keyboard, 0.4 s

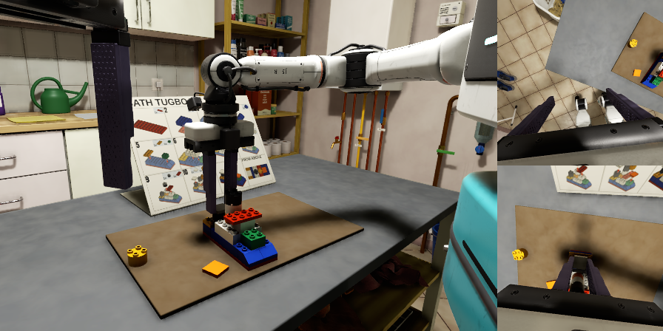R -50 246 605, 0 100 0, 81 0 58, 31. L -135 84 205, 0 100 0, 32 0 95, 128. Base. Camera 318, 1 26 97, 100 -3 0

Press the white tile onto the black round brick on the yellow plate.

R> r6 z15
